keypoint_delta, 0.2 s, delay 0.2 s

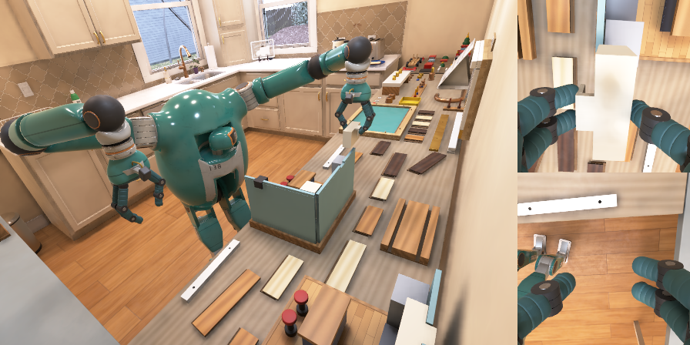R -318 361 505, 1 100 0, -59 0 -81, 45, tips 0 -32 145, 12 31 147, -12 31 146. L 267 362 832, -1 100 0, -82 0 57, 36, tips 0 27 145, 12 -27 147, -12 -27 147. Base. Camera 639, -7 51 86, 99 13 0

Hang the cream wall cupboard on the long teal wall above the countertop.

R500499500503500504498500497t500500500i500500500m500501500 L435500422512499492486499509t500489497i500509498m500508498 B500500500
